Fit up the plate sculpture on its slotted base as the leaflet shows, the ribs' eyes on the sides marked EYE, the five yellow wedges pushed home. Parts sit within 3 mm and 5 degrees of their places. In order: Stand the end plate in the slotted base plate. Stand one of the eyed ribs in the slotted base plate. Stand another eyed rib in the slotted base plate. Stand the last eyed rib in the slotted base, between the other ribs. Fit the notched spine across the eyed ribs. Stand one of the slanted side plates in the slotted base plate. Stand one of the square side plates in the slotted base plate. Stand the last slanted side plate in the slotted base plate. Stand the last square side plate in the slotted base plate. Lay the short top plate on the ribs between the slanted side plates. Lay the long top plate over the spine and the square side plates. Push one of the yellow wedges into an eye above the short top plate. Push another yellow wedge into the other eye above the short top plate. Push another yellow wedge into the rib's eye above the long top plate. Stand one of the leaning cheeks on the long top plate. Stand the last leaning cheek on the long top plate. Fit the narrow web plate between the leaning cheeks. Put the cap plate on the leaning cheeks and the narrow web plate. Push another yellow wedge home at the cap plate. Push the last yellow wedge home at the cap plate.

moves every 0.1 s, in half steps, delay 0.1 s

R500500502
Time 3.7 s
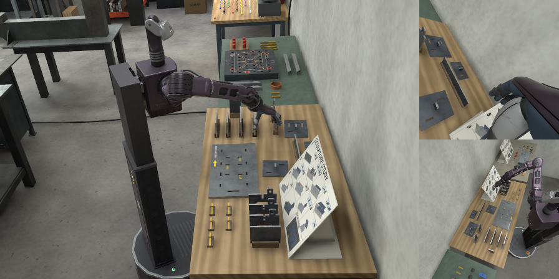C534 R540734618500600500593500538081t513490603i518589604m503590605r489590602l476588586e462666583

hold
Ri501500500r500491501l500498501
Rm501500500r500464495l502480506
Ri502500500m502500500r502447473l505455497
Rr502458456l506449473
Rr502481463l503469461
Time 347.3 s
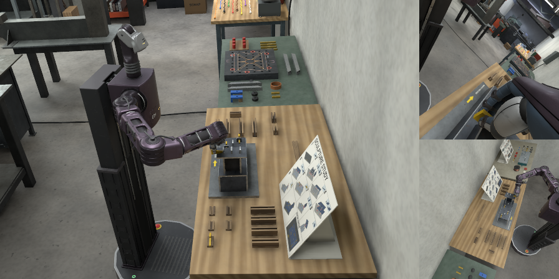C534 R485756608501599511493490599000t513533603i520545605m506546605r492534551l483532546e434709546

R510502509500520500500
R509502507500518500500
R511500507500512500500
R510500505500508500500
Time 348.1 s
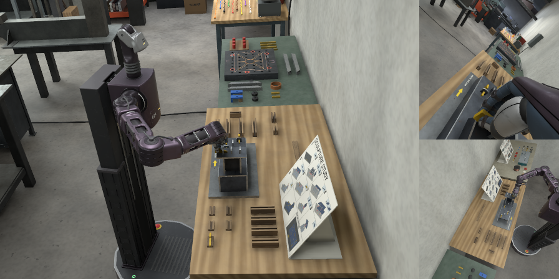C534 R489757610502599511510489599000t513533603i520545605m506546605r492534551l483532546e434709546

hold
hold
Rt506536476i495481490m497480487l499500500
Rt502518492i498491496m499490495
R498502501t500499500i500501500m500501500l501500500
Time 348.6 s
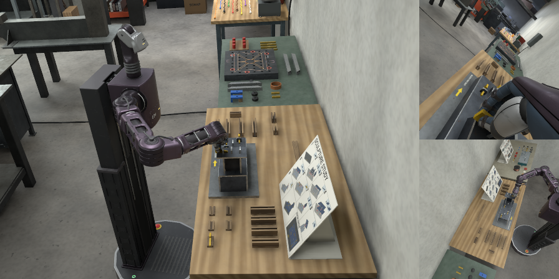C534 R489757610502599511510489599001t513532604i521546605m507546605r492534551l482532546e434709546

Rt500498500i500503500m500502500l501500500
Rt500496500i500504500m500504500
Rt500495500i500506500m500506500r500500501l500500501
Ri500504500m499505499r500500502l500500502
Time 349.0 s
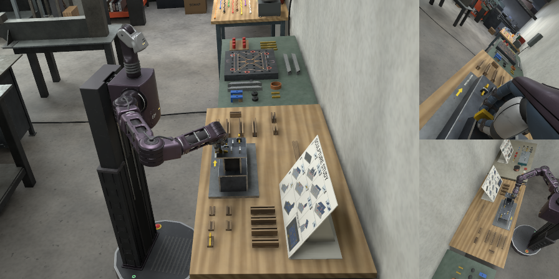C534 R489757610502599511510489599009t513528604i521550605m507550606r492534552l483532546e434709546

Rm499502500r500500503
Rt500499501r500500502
R499498503r500500502l500500501
R500498500
R498484501e497484497
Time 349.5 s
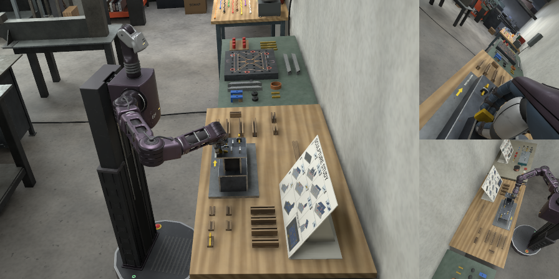C534 R489757609502599511510489599014t513526605i520552605m506552605r492534555l482532548e434709546

R496464501499498498500l500501501
R480462503497484499500
R459474504496466501500
R444488505496452501500l500500501
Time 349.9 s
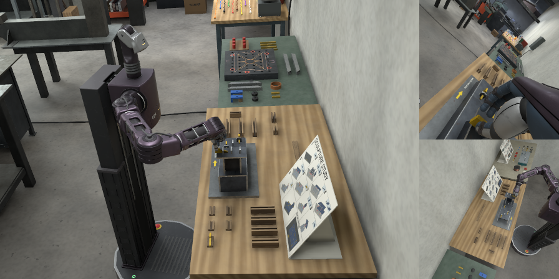C534 R485751609502600509499491600014t513526605i520552605m506552605r492534555l482532549e433705546

R440494505496448501500l500500501
R440498505496446499500
R441500507496446499500e506492504
R441500507496446499500e505478502
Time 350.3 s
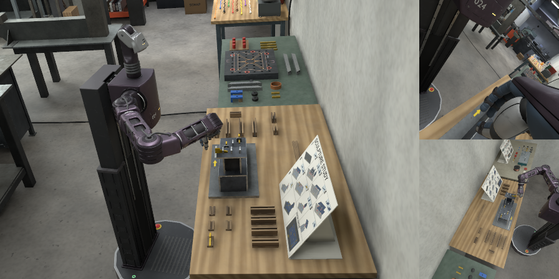C534 R472750610499600507459494591014t513526605i520552605m506552605r492534555l482532550e434705546

R438498505496446499500e506466504
R438498505496446499500e509460507
R440500505496448499500e509464507
R457500505498464501500e506472506
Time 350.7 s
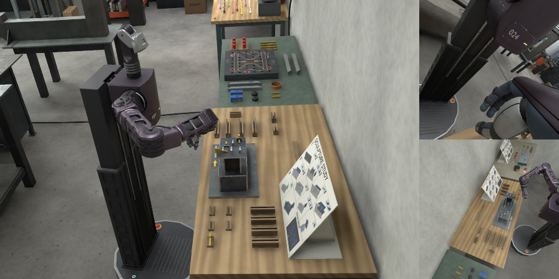C534 R461750610498600504432496573014t513526605i520552605m506552605r492534555l482532550e435698547

R480500503500484500500
R496498501500496500500
hold
hold
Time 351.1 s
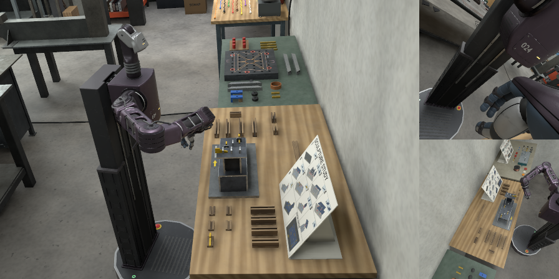C534 R458750610498600503426496567014t513526605i520552605m506552605r492534555l482532550e436696548

R499500504
hold
B501497501
B504490504
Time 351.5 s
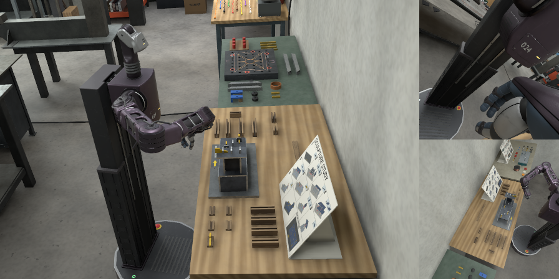C534 R459750611498600503426496567014t513526605i520552605m506552605r492534555l482532550e436696547

B509481507
B513472510
B517464512
B520458515
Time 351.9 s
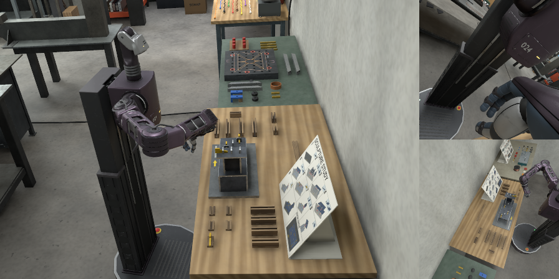C534 R463750598498600503424496565014t513526605i520552605m506552605r492534555l482532550e441696536

B523452517
B524448519
B526444520
B527444521
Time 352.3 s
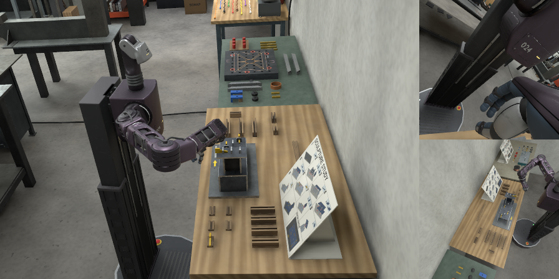C534 R471750579498600503421496561014t513526605i520552605m506552605r492534555l482532550e453696515

B527443521
B527443521
B526446520
B524450518
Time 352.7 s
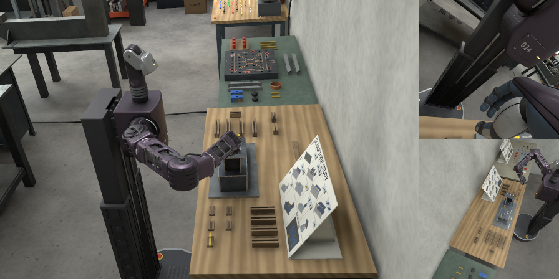C534 R481750557498600503417496556014t513526605i520552605m506552605r492534555l482532550e468696492

B521455516
B518461514
B515469511
B511476509
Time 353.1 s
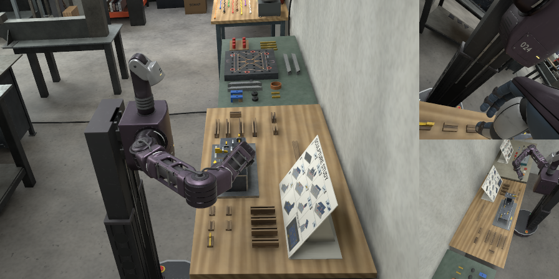C534 R490750542497600503415496552014t513526605i520552605m506552605r492534555l482532550e480696477

B507485506
B503493503
hold
hold
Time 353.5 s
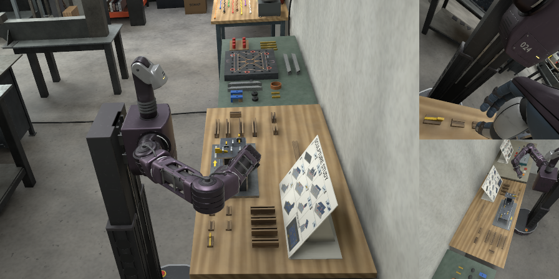C534 R492750539497600503414496551014t513526605i520552605m506552605r492534555l482532550e483696473

hold
hold
R488520498500488500500t500499500i499502501m500502500e505502503
R474542500498476498500e511508507
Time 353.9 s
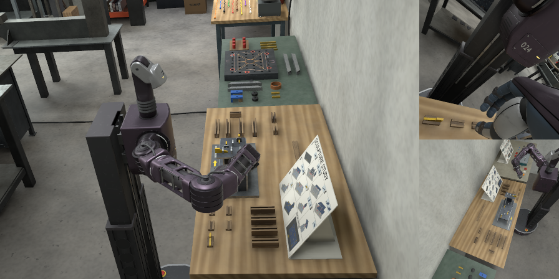C534 R490753539497600503412496547015t513526605i520554606m506553605r492534555l482532550e483696473

R464566501498468498500i500501500e518520512
R464582501498466498500e522536515
R465598499498468498500e525544517
R467606499499470496500e525550521
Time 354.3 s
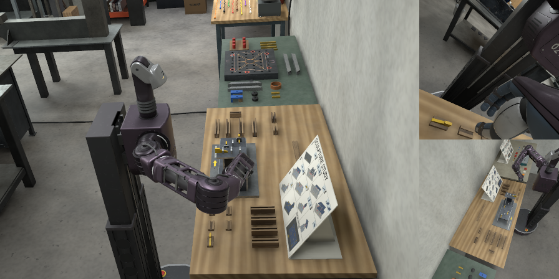C534 R484767538498600501404498528016t513525605i520554605m506554606r492534555l482532550e487703477

R469608498499472496500
R472606500500474498500
R476598499500478498500
R480590501500484498500
